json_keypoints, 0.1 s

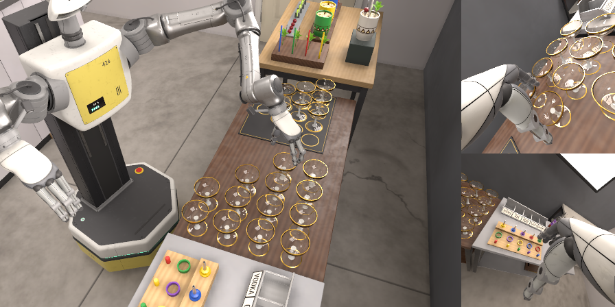R 496 -417 402, 0 0 -100, 100 0 0, 104, tips 9 -10 133, 25 112 135, 7 113 135, -11 113 131. L 743 229 142, 0 1 -100, -98 22 0, 102, tips 9 8 134, 26 -110 135, 7 -110 135, -11 -44 71. Base. Camera 1093 -597 1043, -40 57 -72, 82 57 0
{"right": {"points": [495.6, -417.1, 521.5, 433.8, -417.1, 401.5, 557.5, -417.0, 401.6], "thumb": [8.8, -10.0, 133.1], "index": [24.9, 112.2, 134.9], "middle": [6.5, 112.7, 135.3], "ring": [-11.4, 113.1, 131.3]}, "left": {"points": [742.9, 228.5, 261.6, 683.9, 242.3, 141.5, 802.6, 216.0, 141.7], "thumb": [9.1, 7.8, 133.6], "index": [26.2, -110.2, 135.4], "middle": [7.3, -109.8, 135.3], "ring": [-10.7, -43.6, 71.2]}, "base": [0.0, 0.0, 0.000]}

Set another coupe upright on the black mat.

{"right": {"points": [495.4, -417.2, 521.5, 433.7, -417.2, 401.5, 557.4, -417.1, 401.6]}, "left": {"points": [748.2, 217.4, 250.7, 689.9, 230.9, 130.3, 808.5, 205.1, 131.2], "thumb": [9.6, 7.7, 133.6], "middle": [7.3, -109.9, 135.3], "ring": [-10.7, -43.2, 70.5]}}
